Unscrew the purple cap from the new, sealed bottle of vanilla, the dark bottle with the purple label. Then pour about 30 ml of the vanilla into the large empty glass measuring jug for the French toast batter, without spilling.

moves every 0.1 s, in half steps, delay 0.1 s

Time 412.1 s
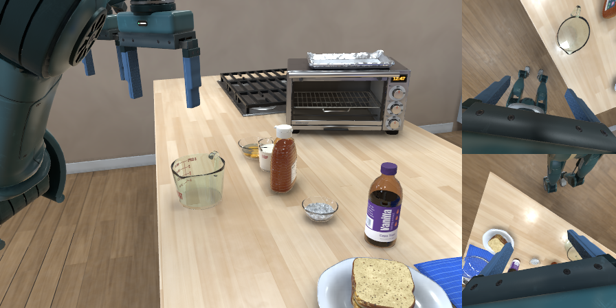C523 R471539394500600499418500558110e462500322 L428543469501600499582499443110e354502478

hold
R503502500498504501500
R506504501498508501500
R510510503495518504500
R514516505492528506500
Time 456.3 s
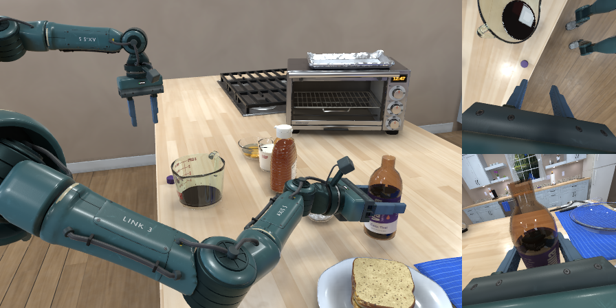C523 R580606430596518523523500403066e490589352 L438583502500600500408500460046e364521486

R500514500
R498510501
hold
hold
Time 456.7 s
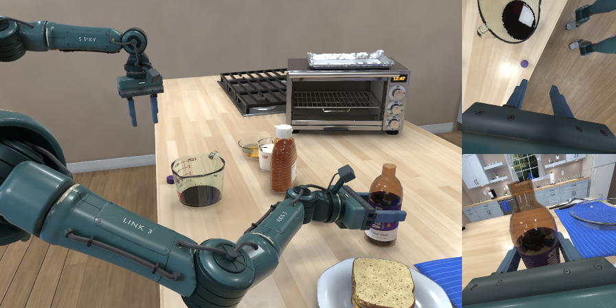C523 R581610430596518523523500403066e490590353 L438583502500600500408500460046e364521486

hold
R499500498500500500533
hold
hold
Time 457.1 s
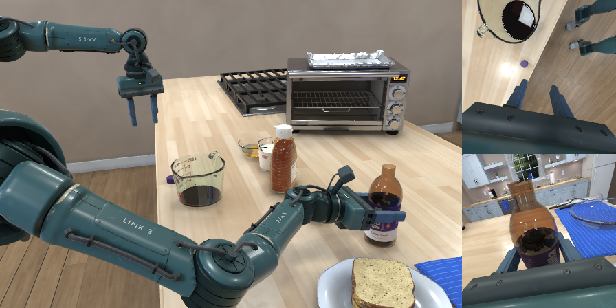C523 R581610430596518523523500403067e490590353 L438583502500600500408500460046e364521486

hold
hold
R500500500
hold
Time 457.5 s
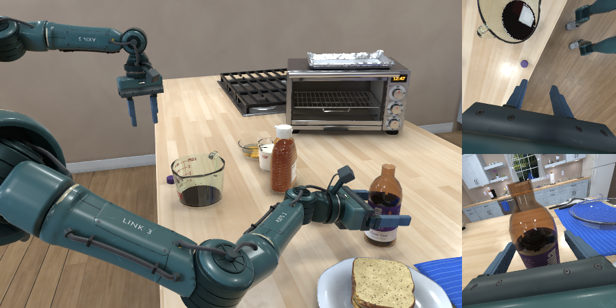C523 R581610430596518523523500403099e490590353 L438583502500600500408500460046e364521486

hold
hold
hold
R492498499
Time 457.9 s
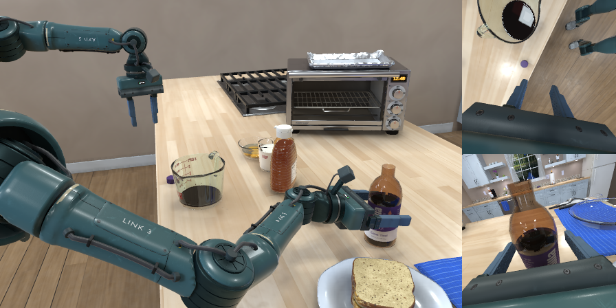C523 R581610430596518523523500403099e490590353 L438583502500600500408500460046e364521486

R479496496
R464494490
R452492487
R439486487
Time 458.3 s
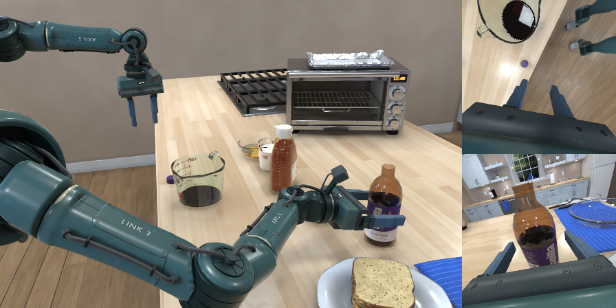C523 R576609429596518523523500403099e489589349 L438583502500600500408500460046e364521486

R433478486
R435470485
R441462485
R450460488
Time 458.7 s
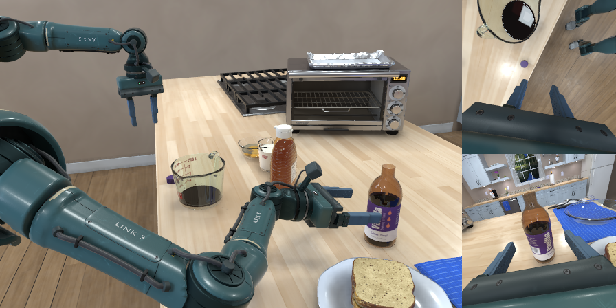C523 R562605425596518523523500403099e489586341 L438583502500600500408500460046e364521486

R465466491
R479480496
R492492499
hold
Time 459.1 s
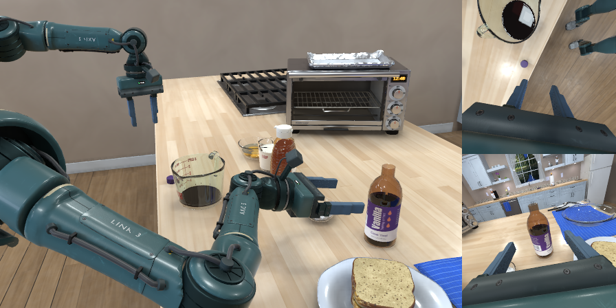C523 R554598423596518523523500403099e489582336 L437583502500600500408500460046e364521486

hold
hold
hold
hold
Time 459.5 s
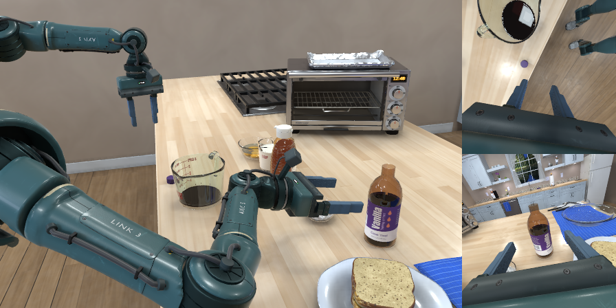C523 R554598423596518523523500403099e489582336 L438583502500600500408500460046e364521486

hold
hold
hold
hold
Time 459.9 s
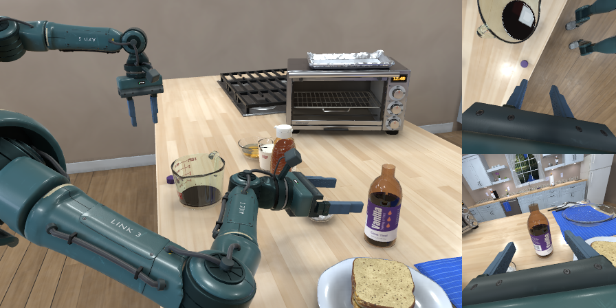C523 R554598423596518523523500403099e489582336 L438583502500600500408500460046e364521486

hold
hold
hold
hold
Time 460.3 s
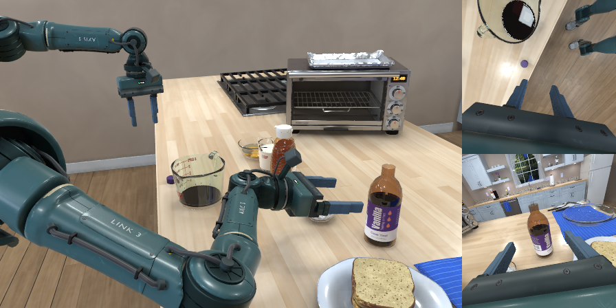C523 R554598423596518523523500403099e489582336 L438583502500600500408500460046e364521486

hold
hold
hold
hold
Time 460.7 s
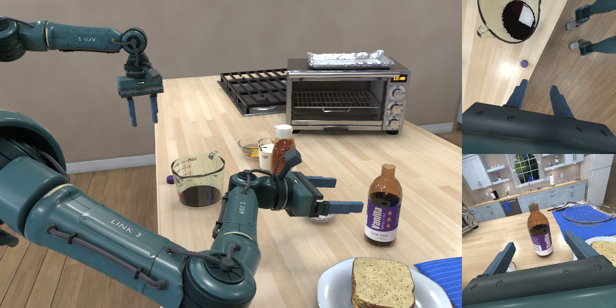C523 R554598423596518523523500403099e489582336 L438583502500600500408500460046e364521486

done
